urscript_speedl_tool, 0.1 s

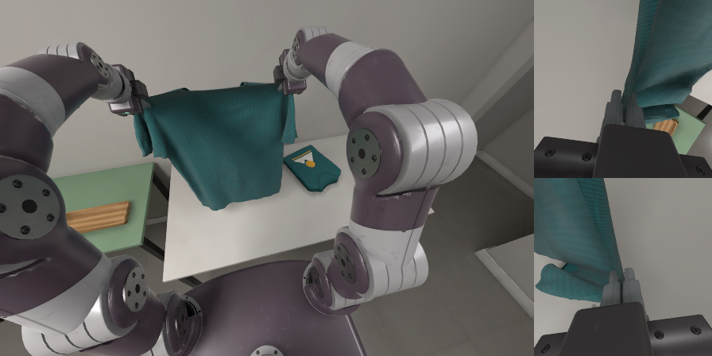R 48 285 578, -17 67 72, -15 -74 66, 6. L -340 285 485, -17 68 72, 16 74 -66, 7. Base. Camera 1860, 0 79 61, 100 0 0

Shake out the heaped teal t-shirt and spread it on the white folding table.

speedl(in_tool([0.000, 0.000, 0.000, 0.00, 0.00, 0.00]), a=5) # right
rq_move(242) # right
speedl(in_tool([0.000, 0.000, 0.000, 0.00, 0.00, 0.00]), a=5) # left
rq_move(243) # left
set_base([0.000, 0.000, 0.00])
